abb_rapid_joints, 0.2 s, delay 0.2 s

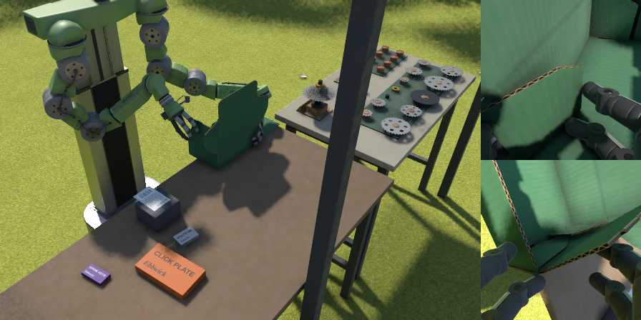R joints -63 -32 55 100 -1 -115 103, 389 70 891, 73 5 -68, 67 -28 69, 71, tips 18 -49 149, 18 38 150, -18 36 150, -18 -23 147. L joints 40 1 51 34 112 -131 31, 523 277 809, 36 -85 -39, -93 -35 -10, 38, tips 19 27 146, 18 -27 147, -18 -29 148, -18 12 142. Torso joints 620. Base. Camera 1528 -984 2002, -49 60 -63, 77 64 1
T_ROB_R: MoveAbsJ [-63.4,-31.8,55.0,100.4,-0.7,-115.1,102.9], vmax, fine, tool0;
T_ROB_R: g_MoveTo 71.4;
T_ROB_R: Set_thumb [17.6,-49.0,149.3];
T_ROB_R: Set_index [18.4,38.4,150.0];
T_ROB_R: Set_middle [-18.4,36.3,149.7];
T_ROB_R: Set_ring [-18.4,-23.3,147.2];
T_ROB_L: MoveAbsJ [39.6,0.7,51.4,34.0,112.4,-130.5,30.6], vmax, fine, tool0;
T_ROB_L: g_MoveTo 38.0;
T_ROB_L: Set_thumb [18.5,26.6,146.2];
T_ROB_L: Set_index [18.4,-27.4,146.7];
T_ROB_L: Set_middle [-18.4,-28.6,147.6];
T_ROB_L: Set_ring [-18.4,12.5,141.8];
Set_torso [620.0];
Set_base [0.0,0.0,0.0];

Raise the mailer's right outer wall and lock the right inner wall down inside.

T_ROB_R: MoveAbsJ [-59.0,-31.9,54.1,101.7,4.4,-107.2,90.2], vmax, fine, tool0;
T_ROB_R: g_MoveTo 79.1;
T_ROB_R: Set_thumb [17.6,-49.9,148.2];
T_ROB_R: Set_index [18.4,44.7,149.8];
T_ROB_R: Set_middle [-18.4,44.2,149.6];
T_ROB_R: Set_ring [-18.4,-46.8,150.0];
T_ROB_L: MoveAbsJ [39.3,0.6,50.7,33.9,112.0,-130.2,29.8], vmax, fine, tool0;
T_ROB_L: g_MoveTo 39.9;
T_ROB_L: Set_thumb [18.5,27.6,147.2];
T_ROB_L: Set_index [18.4,-28.2,146.7];
T_ROB_L: Set_middle [-18.4,-28.1,146.8];
T_ROB_L: Set_ring [-18.4,40.0,149.0];
